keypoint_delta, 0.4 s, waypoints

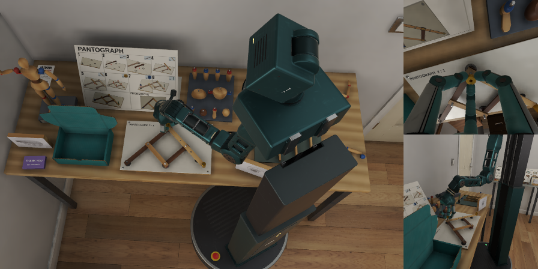R -149 1463 691, 0 100 1, 66 1 -75, 16, tips 0 -15 153, 15 8 152, -14 8 152. Base. Camera 2328, 0 92 40, 100 0 0

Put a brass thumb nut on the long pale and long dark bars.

R500504502510500487491499509t500507497i492496496m508495496 B500500500
